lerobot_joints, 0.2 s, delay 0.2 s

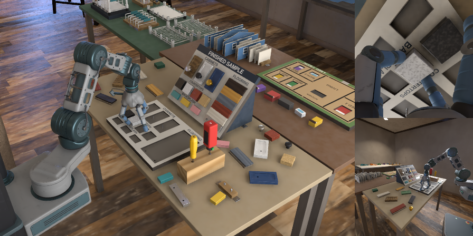R joints -23 7 29 104 1 47 27, 584 172 37, -1 -2 -100, 98 -19 -1, 46, tips 0 -32 157, 108 0 150, 0 33 157, -108 0 150. Torso joints 547. Base. Camera -344 -1077 1137, 57 58 -58, 71 -70 -1
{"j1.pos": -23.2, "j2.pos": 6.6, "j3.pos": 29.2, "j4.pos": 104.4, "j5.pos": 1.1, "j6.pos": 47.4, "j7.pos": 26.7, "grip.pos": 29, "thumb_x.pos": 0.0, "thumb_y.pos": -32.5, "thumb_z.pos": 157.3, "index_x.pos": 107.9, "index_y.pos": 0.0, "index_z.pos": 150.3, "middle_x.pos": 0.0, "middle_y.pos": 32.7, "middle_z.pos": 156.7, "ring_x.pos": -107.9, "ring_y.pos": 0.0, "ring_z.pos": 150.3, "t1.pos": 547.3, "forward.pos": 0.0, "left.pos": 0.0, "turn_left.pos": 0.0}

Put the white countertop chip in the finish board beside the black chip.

{"j1.pos": -23.6, "j2.pos": 6.3, "j3.pos": 29.1, "j4.pos": 104.7, "j5.pos": 2.0, "j6.pos": 46.9, "j7.pos": 26.6, "grip.pos": 29, "thumb_x.pos": 0.0, "thumb_y.pos": -33.8, "thumb_z.pos": 157.1, "index_x.pos": 107.9, "index_y.pos": 0.0, "index_z.pos": 150.4, "middle_x.pos": 0.0, "middle_y.pos": 33.4, "middle_z.pos": 156.8, "ring_x.pos": -107.8, "ring_y.pos": 0.0, "ring_z.pos": 150.4, "t1.pos": 547.2, "forward.pos": 0.0, "left.pos": 0.0, "turn_left.pos": 0.0}
